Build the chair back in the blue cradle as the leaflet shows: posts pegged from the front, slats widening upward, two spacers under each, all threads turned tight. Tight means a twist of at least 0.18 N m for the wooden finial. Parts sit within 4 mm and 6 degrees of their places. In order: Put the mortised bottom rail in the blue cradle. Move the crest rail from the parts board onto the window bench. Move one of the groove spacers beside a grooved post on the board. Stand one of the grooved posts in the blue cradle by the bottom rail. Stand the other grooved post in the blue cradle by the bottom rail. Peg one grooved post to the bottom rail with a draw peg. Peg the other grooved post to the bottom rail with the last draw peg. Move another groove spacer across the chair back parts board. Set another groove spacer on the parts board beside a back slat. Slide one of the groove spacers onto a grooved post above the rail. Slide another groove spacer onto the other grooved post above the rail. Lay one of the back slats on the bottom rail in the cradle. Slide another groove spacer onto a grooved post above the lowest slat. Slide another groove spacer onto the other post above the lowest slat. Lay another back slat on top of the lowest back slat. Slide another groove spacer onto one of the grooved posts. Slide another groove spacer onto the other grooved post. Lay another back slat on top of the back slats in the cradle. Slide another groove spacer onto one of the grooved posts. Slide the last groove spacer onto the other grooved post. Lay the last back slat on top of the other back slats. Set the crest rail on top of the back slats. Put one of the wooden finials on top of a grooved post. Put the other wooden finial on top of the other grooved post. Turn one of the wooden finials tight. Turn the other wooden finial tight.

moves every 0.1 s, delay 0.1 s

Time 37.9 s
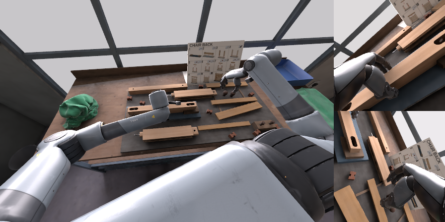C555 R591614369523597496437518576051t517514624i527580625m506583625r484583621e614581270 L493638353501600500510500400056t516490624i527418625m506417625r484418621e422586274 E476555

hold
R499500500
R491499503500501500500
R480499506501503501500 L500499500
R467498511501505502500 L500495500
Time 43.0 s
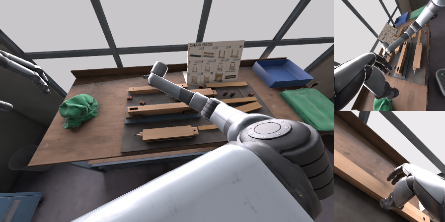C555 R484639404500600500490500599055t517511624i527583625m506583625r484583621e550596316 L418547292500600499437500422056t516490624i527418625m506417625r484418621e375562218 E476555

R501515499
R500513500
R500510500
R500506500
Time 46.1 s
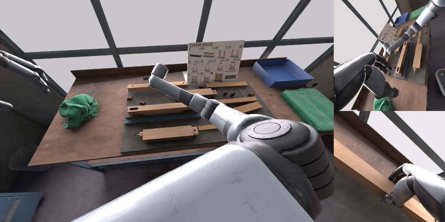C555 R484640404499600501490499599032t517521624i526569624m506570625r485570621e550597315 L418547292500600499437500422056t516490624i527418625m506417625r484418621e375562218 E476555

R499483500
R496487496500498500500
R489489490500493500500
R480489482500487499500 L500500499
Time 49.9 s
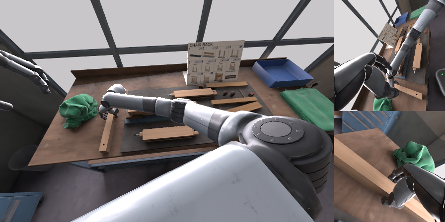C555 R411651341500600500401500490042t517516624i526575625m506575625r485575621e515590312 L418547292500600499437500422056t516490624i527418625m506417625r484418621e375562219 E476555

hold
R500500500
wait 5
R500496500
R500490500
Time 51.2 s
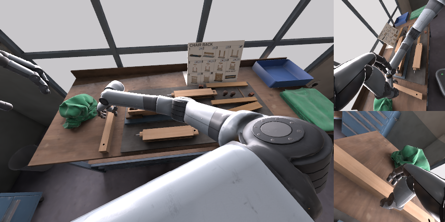C555 R411644342499600500401500490053t517511624i527582625m506581625r484582621e517589313 L418547292500600499437500422056t516490624i527418625m506417625r484418621e375562219 E476555

R500487500
hold
hold
hold
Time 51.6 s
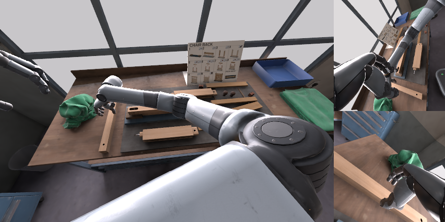C555 R410638341500600500401500490053t517511624i527582625m506581625r484582621e518587315 L418547292500600499437500422056t516490624i527418625m506417625r484418621e375562219 E476555

Ri500501500m500499499
Rt500495501i501507501m500489496r501494499
Rt500486501i502515501m500474481r502474488
Rt500479498i502519499m500467464r503463469
Rt500481497i501515498m500474460r502466456
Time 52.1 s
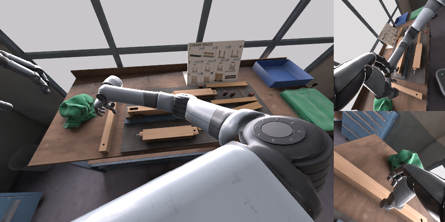C555 R411638341500600500401500490057t517506625i527589626m506569619r485573618e518587315 L418547292500600499437500422056t516490624i527418625m506417625r484418621e375562219 E476555

Ri501509498m500488473r501483459
hold
Rm500499494r500500491
Rm500500495r500501497
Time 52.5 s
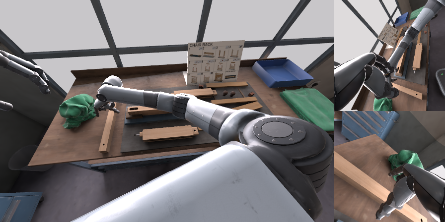C555 R410638341500600500401500490070t517487622i529605624m506544580r487540570e518587315 L418547292500600499437500422056t516490624i527418625m506417625r484418621e375562219 E476555

R503495502500501500500t500505501i499495501
R508487505500503500500t500511502i499489501r500500499
R515478510500505500500t500513502i499489501
R523471515500508500500t500512501i499488500
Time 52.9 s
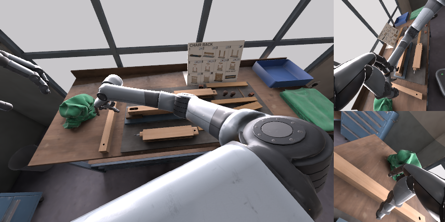C555 R412636342500600500400500492064t517491623i528599625m506544575r487541567e520587316 L418547292500600499437500422056t516490624i527418625m506417625r484418621e375562219 E476555

R531470520500511500500i499489500
R537475523499513500500i499489500
R540486525499514500500t500503498i499489500
R542497528500514500500t500508499i500496500
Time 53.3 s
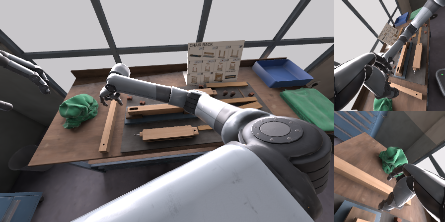C555 R424624351499600500400499507044t517503624i527585625m506544575r487540567e532587321 L418547292500600499437500422056t516490624i527418625m506417625r484418621e375562219 E476555

R543509528500514500500t500511500i500495500
R542519527499514500500t500500501i500498500
R539524526499514500500t500506500i499489498m500500499r500500499
R537527524500513500500t500499500i500499500m500500501r500501500
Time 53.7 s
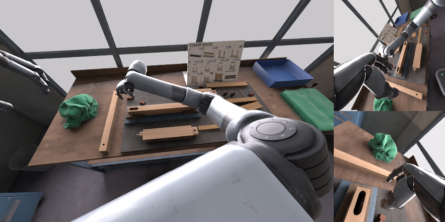C555 R442627362499600500404499528033t517511624i526578625m506544575r487540567e546591320 L418547292500600499437500422056t516490624i527418625m506417625r484418621e375562219 E476555

R532525520500511500500t500506499m500500501r500501500
R524520515500508499500t501507499i500495499m500500499r500500499
R514512510500505499500t501517498i499483496m500500497r500500497
R506505504t500501500i500501500m500500499r500499500
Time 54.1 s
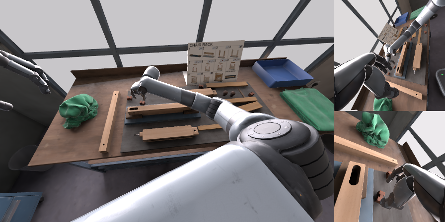C555 R456637371499600500410499543028t517515623i526575625m506544575r487541566e555595316 L418547292500600499437500422056t516490624i527418625m506417625r484418621e375562219 E476555

Ri501509502m500500501
R500500499501500500500i501512502r500500502
hold
R500500500
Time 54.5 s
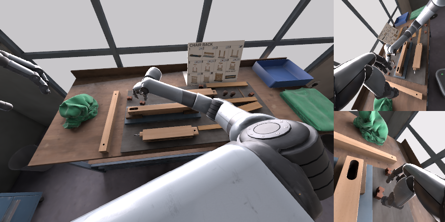C555 R458638372499600500411499545026t517517623i526575625m506544574r487540566e556596316 L418547292500600499437500422056t516490624i527418625m506417625r484418621e375562219 E476555

R500502501
R500506500
R500511499
R500515499500501501500
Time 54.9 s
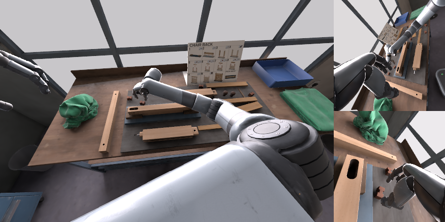C555 R458640372499600500411499545027t517516623i526576625m506544575r487540567e556596316 L418547292500600499437500422056t516490624i527418625m506417625r484418621e375562219 E476555

R500516499
R500516499
R500513500
R500509500
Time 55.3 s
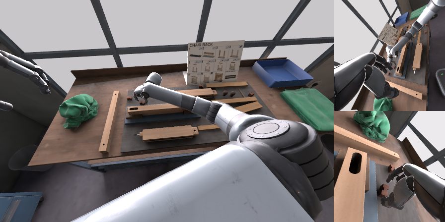C555 R457646372498600500411499546027t517516623i526576625m506544575r487540567e555598314 L418547292500600499437500422056t516490624i527418625m506417625r484418621e375562219 E476555

R500504500
R500502500
hold
hold
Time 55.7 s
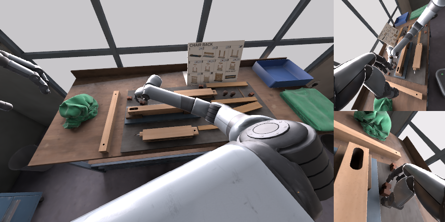C555 R457649372499600500411499546027t517516623i526576625m506544575r487540567e555599313 L418547292500600499437500422056t516490624i527418625m506417625r484418621e375562219 E476555

hold
Rt500506500i500495500
hold
Rt500506500
Rt500504500i500496500
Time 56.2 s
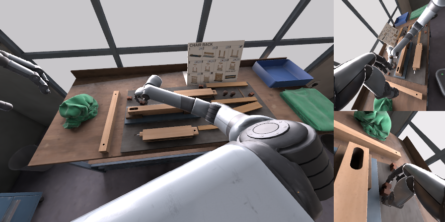C555 R457649372498600500411499546021t517521623i526572625m506544575r487540567e554599313 L418547292500600499437500422056t516490624i527418625m506417625r484418621e375562219 E476555

Rt500504500i500496500
Ri500496500
Rt500500499i500499500
Rt501507498i500493498m500500499r500500499
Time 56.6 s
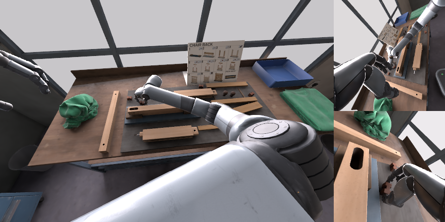C555 R457649372498600500411499546017t517523624i526569625m506544575r487540567e554599313 L418547292500600499437500422056t516490624i527418625m506417625r484418621e375562219 E476555

Rt501514497i499486496m500500497r500500497
Rt502519495i499482494
Rm500500497r500500497
Rt503518496i499482495m500500497r500500497
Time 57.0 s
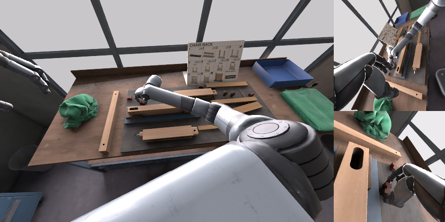C555 R457649372498600500411499546014t516525623i525568624m506544572r487540564e554599313 L418547292500600499437500422056t516490624i527418625m506417625r484418621e375562219 E476555

Rm500500497r500500497
Rm500500497r500500497
Rm500500497r500500497
R500496500
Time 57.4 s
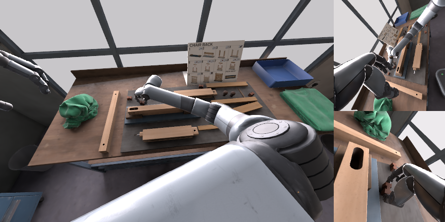C555 R457649372498600500411499546014t515525623i525568625m506544568r487541560e554599313 L418547292500600499437500422056t516490624i527418625m506417625r484418621e375562219 E476555

R500491500t504518495m500500497r500501497
R500485500
R500479500
R500478500t505518495m500501498r500501499
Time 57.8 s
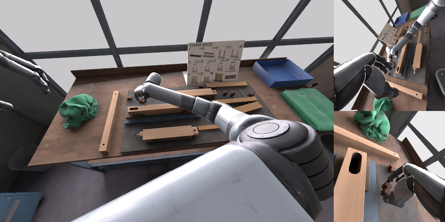C555 R457644372498600500411498546014t515525623i525568625m506544565r487541557e555598314 L418547292500600499437500422056t516490624i527418625m506417625r484418621e375562219 E476555

R500482499
R499486495499499500500
R496487488499498500500
R492484478500496500500e504497502
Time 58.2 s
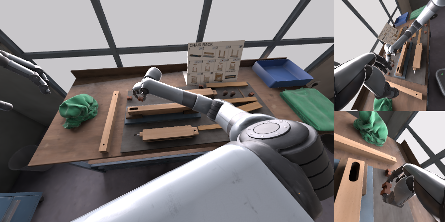C555 R457637371498600500411499545014t516525623i525568625m506545564r486542557e556596315 L418547292500600499437500422056t516490624i527418625m506417625r484418621e375562218 E476555

R489478467500494500500
R487473460500492500500
R485473456500492499500
R484476454500492499500
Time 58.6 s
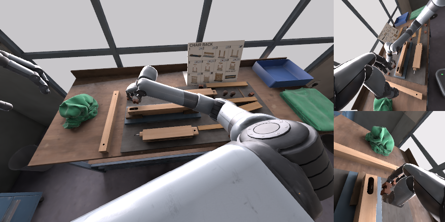C555 R452627356498600500407498536014t516525623i525568625m506545564r486542557e557595316 L418547292500600499437500422056t516490624i527418625m506417625r484418621e375562219 E476555

R484481452499491500500
R484490452499490500500
R484501451500490500500
R485513454500491500500
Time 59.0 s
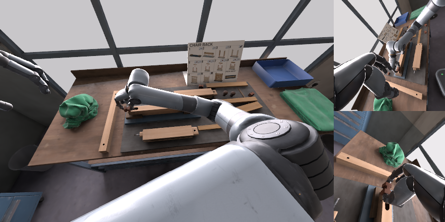C555 R445620336499600500403499524014t516525623i525568625m506545564r486542557e555596316 L418547292500600499437500422056t516490624i527418625m506417625r484418621e375562219 E476555

R487525457499492500500
R488534463499493500500
R491539470500494500500
R494538478500496500500
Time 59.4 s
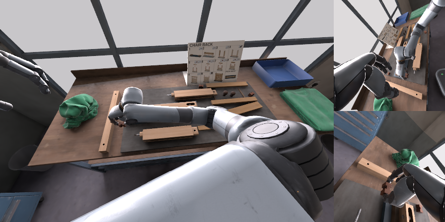C555 R440632318499600500401499512014t516525623i525568625m506545564r486542557e552601311 L418547292500600499437500422056t516490624i527418625m506417625r484418621e375562219 E476555

R497535486500498500500
R498528493500499500500
R500521498
R500514500
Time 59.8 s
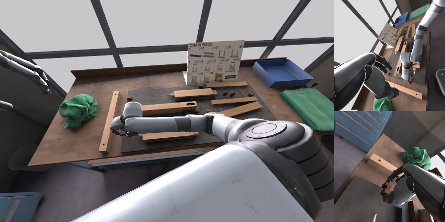C555 R438645313499600500400499509014t516525623i525568625m506545564r486542557e551606306 L418547292500600499437500422056t516490624i527418625m506417625r484418621e375562219 E476555

R500509500
R500504500
hold
hold
hold
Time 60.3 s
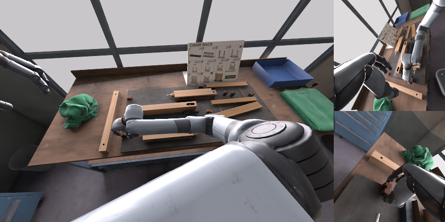C555 R438648313499600500400499510014t516525623i525568625m506545564r486542557e551607305 L418547292500600499437500422056t516490624i527418625m506417625r484418621e375562219 E476555

hold
Rt502509498i499490497
Rt500501500i500499500
Rt500499500i500501500
Rt500499500i500502500
Rt500498500i500502500
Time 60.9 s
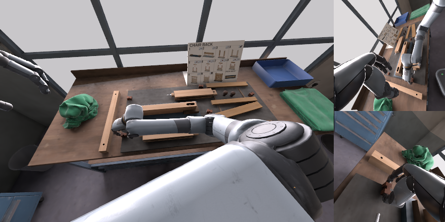C555 R438649313499600500400499510017t516523623i526570625m506545564r486542557e552607305 L418547292500600499437500422056t516490624i527418625m506417625r484418621e375562219 E476555

Rt500498500i500502500
Rt501494500i501505500m500499504r500499504
R500500500t501495500m500500506r500499505
Ri500503500m500500506r500499505
Rm500500506r500499506
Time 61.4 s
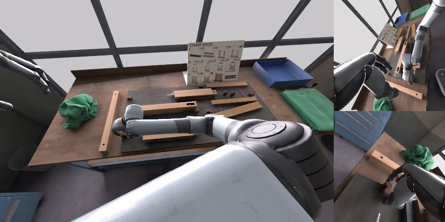C555 R438649313499600500400499510024t516519623i526574625m506544567r487541560e552607305 L418547292500600499437500422056t516490624i527418625m506417625r484418621e375562219 E476555

Rm500500505r500499505
Rm500499504
Rr500500502
hold
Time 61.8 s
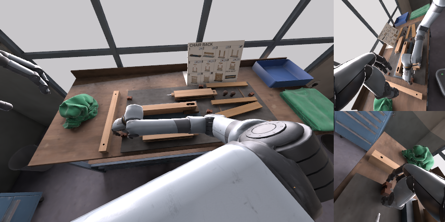C555 R438649313499600500400499510025t517517623i526575625m506544574r487540566e552607305 L418547292500600499437500422056t516490624i527418625m506417625r484418621e375562219 E476555

R500496500m500500501
R500490500
R500483500
R500477500
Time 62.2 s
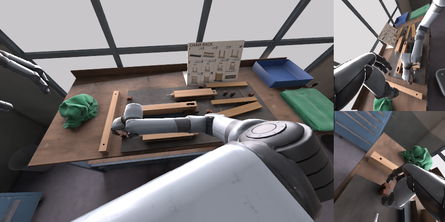C555 R438646313499600500400499510025t517517623i526575625m506544575r487540567e552606305 L418547292500600499437500422056t516490624i527418625m506417625r484418621e375562219 E476555

R500476500
R500480500
R500487500
hold
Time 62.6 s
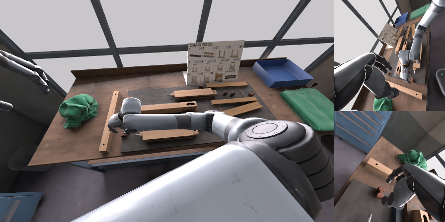C555 R438637313499600500400499510025t517517623i526575625m506544575r487540567e551605308 L418547292500600499437500422056t516490624i527418625m506417625r484418621e375562219 E476555

hold
hold
R500498500 L501498500
R500492500e501491501 L501493500e500493500
R500485500e501483501 L500485500e500485500
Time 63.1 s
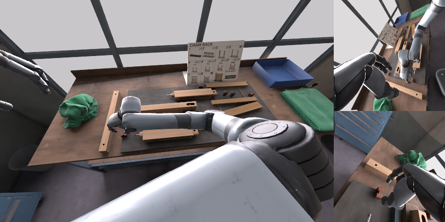C555 R438636313499600500400499510025t517517623i526575625m506544575r487540567e551604308 L418546292500600499437500422056t516490624i527418625m506417625r484418621e375562219 E476555

R500478500e501478501 L500478500e500479500
R501474500e500478501 L500474499e499475502
R500474500e500478501 L500474499e499476502
R500478500e500479500 L500478500e500478501
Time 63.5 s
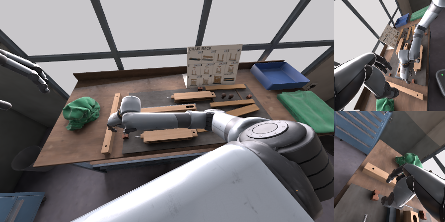C555 R438635313499600500400499510025t517517623i526575625m506544575r487540567e551604309 L418545292500600499437500423056t516490624i527418625m506417625r484418621e375561219 E476555

R500479499e500479500 L500479500e500479500
R500480500e500479500 L500480500e500479500
R500480500e500479500 L500480500e500480500
R500480500e500479500 L501480500e500480500
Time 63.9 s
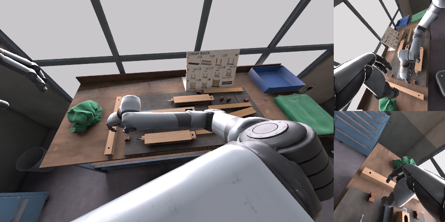C555 R438635313499600500400499510025t517517623i526575625m506544575r487540567e551603309 L418545292500600499437500422056t516490624i527418625m506417625r484418621e375561219 E476555

R500479500e500479500 L501479500e500479500
R500482500e501480499 L500482500e500481498
R500488500e501484498 L500489500e501487497
R500496499
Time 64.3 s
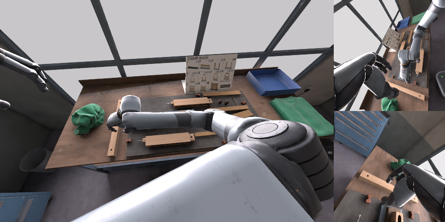C555 R438635313499600500400499510025t517517623i526575625m506544575r487540567e551604309 L418546292500600499437500422056t516490624i527418625m506417625r484418621e375561219 E476555

hold
hold
hold
hold
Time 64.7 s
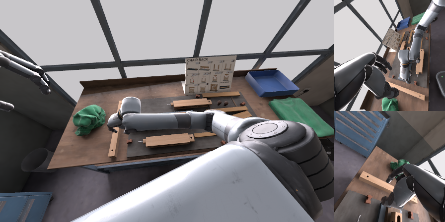C555 R438637313499600500400499510025t517517623i526575625m506544575r487540567e551604308 L418547292500600499437500422056t516490624i527418625m506417625r484418621e375562219 E476555

Ri500501500
Rt500495501i501507501m500501507r500499503
Rt500484501i502518501m500506526r501497518
Rt500477500i502523500m500539546r499519545
Rt501477498i502520498m500560540r496551551
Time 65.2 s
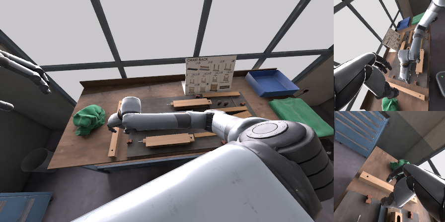C555 R438636313499600500400499510035t517512624i527583626m506544584r487538572e551604308 L418547292500600499437500422056t516490624i527418625m506417625r484418621e375562219 E476555

Rt500483497i501512498m500556522r495563535
Ri501508498m500527504r496546511
Rm500511500r498523499
Rr499511498
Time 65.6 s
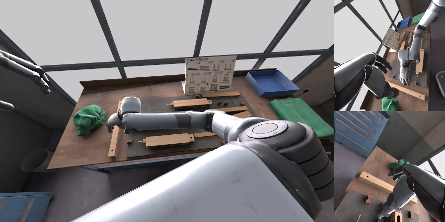C555 R438636313499600500400499510096t517489622i529604624m506603625r483596623e551604308 L418547292500600499437500422056t516490624i527418625m506417625r484418621e375562219 E476555

hold
hold
hold
R509500506501503500500t500505501i500499500m500499499r500499500
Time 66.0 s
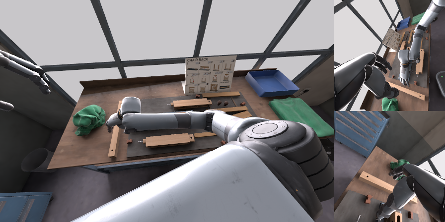C555 R438636313499600500400499510096t517487622i529606623m506607625r482607621e551604308 L418547292500600499437500422056t516490624i527418625m506417625r484418621e375562219 E476555

R518500513501506499500t500511502i499494501m500493499r501493500
R529501520502510498500i499491501m500488500r501488500
R538501526503513497500t500507501i499492501m500494500
R543501529503515497500i499495500m500494500r500495500
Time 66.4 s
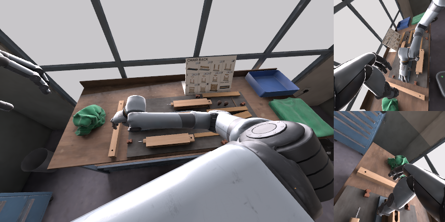C555 R445637318500600502402500518088t517496623i528600624m506601624r483600621e557604308 L418547292500600499437500422056t516490624i527418625m506417625r484418621e375562219 E476555

R544501531503516497500t500506501i500498501m500499500
R544502531503516497500t500501500i500499500m500498500
R543503531503516496500t500499500i500499500
R543503531503516496500
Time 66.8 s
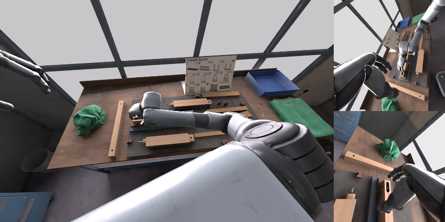C555 R464637331505600505408503540078t517501624i528596625m506596624r483595621e571603304 L418547292500600499437500422056t516490624i527418625m506417625r484418621e375562219 E476555

R544503531503516497500
R544505532503516497500
R544506532503516496500
R544507531503515496500
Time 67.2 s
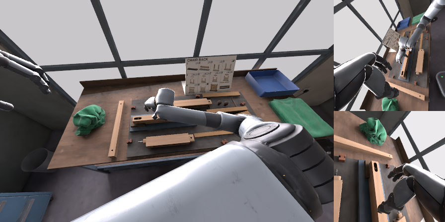C555 R483639345511599507421505561080t517498624i528594625m506596624r483595621e582600300 L418547292500600499437500422056t516490624i527418625m506417625r484418621e375562219 E476555

R543508531503515497500
R543509531503516497500
R543511531503516496500
R543512531504515496500e510495496
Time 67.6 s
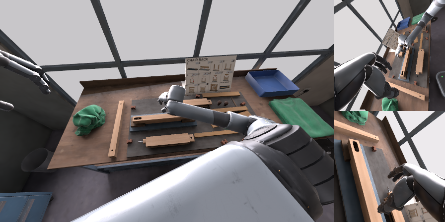C555 R502642359518598508438505578080t517498624i528594625m506596624r483595621e589598296 L418547292500600499437500422056t516490624i527418625m506417625r484418621e375562219 E476555

R542513530504515497500e508496497
R542516530503515497500
R541517530503515497500
R540519530504515497500
